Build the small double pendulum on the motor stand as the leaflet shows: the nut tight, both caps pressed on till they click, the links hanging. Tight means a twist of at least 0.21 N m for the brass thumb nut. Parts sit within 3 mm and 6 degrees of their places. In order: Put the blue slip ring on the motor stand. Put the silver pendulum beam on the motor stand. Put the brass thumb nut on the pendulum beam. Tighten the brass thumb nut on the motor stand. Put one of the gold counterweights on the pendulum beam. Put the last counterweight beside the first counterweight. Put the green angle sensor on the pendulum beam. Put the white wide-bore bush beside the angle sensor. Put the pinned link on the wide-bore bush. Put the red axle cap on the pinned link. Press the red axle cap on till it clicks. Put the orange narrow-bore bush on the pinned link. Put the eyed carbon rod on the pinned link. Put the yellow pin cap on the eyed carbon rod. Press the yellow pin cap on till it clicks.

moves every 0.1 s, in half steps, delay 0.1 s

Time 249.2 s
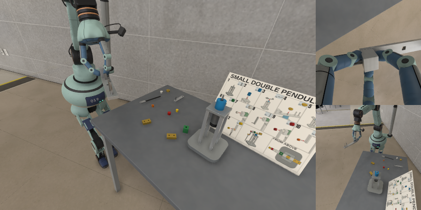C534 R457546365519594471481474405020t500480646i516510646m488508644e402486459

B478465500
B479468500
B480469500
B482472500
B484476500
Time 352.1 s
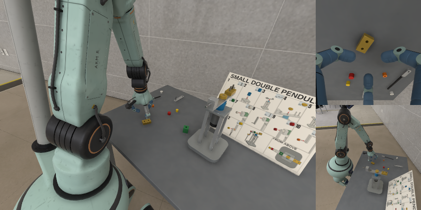C534 R489614402509598518460487591047t500468633i527516632m473515632e471480344

hold
R504512504494500502500
R508524508486500506500
R510538510480500510500
R510550510478500510500
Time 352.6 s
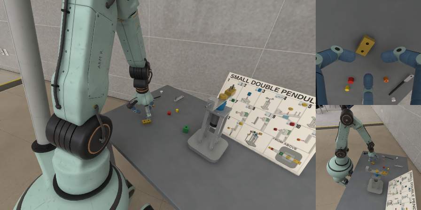C534 R490617403505599510460492591047t500468633i527516632m473515632e473482348

R506554508484500508500
R502552504492500504500
R502544502496500502500
R500532500
R500518500
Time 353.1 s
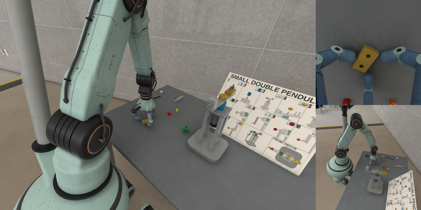C534 R491631404500600499461500592047t500468633i527516632m473515632e480491364

hold
hold
hold
Rt500504500i496498501m504498501
hold
Ri496497500
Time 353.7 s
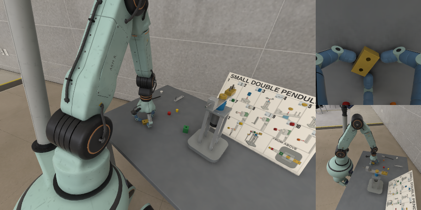C534 R491632404500600500460500592043t500470633i526515633m474515633e480492366

Rt500506500i496497500m505497500
Ri495497500m505497500
Rt500500499
Rt500501498i498498498m502498498
Rt500504497i496496496m505496496
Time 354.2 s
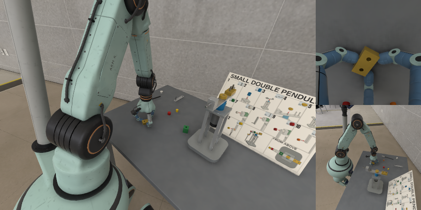C534 R491632404500600500460500592034t500473633i520513633m480513633e480492366

Rt500508496i493495494m507495494
Rt500507497m507495495
R500488500t500508497i493495497m506495497
R500466500t500508497i496495498
R514444498504498498500t500509496m503494498
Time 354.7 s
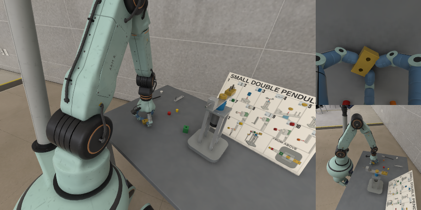C534 R491630404500600500461500592027t500474632i515512630m485512630e480491365

R538426494510496496500t500508496i496495497m504495497
R560416488514496492500
R574414480516494486500
R580416476516492484500
R582414474514492482500
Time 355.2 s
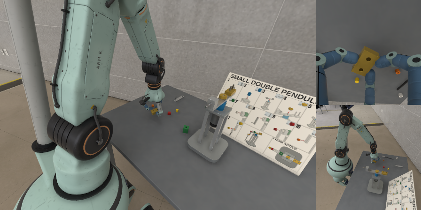C534 R506609401507599512456492590026t500474632i514512630m486512630e475482346

R582412476510494482500
R584408476506494484500
R582406478502494486500
R578402478500494488500
R574398478498494490500
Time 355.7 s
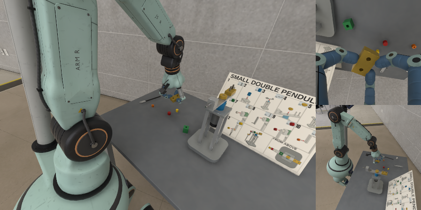C534 R528584395519596520449492586026t500474632i514512630m486512630e465477331

R570400478494494492500
R572400478492492496500
R572404474490490500500
R578412472486488504500
R586424471484486508500i498494497m503494497
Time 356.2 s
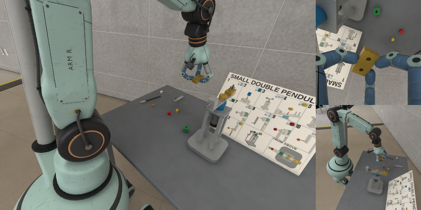C534 R547557388521596517442498582026t500474632i514512630m486512630e463477330

R594448471482486514500
R600474467480486520500
R590502469480486520500
R572520470484488518500
R544530478492494512500
